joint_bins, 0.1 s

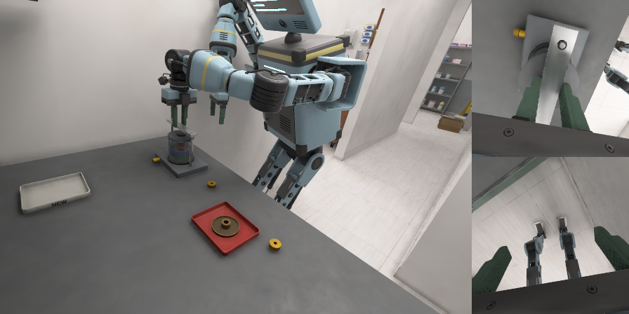R joints 159 -4 -147 122 -40 28 -115, 359 -71 118, 0 0 -100, 0 -100 0, 110. L joints 105 19 -80 74 84 -98 -18, 568 103 161, 0 1 -100, -95 -30 -1, 25. Torso joints 466. Base. Camera 737 904 461, -41 -79 -46, -91 40 12

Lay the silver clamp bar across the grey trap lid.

128 128 128 128 128 128 128 255 127 128 127 128 127 129 128 1 128 128 128 128
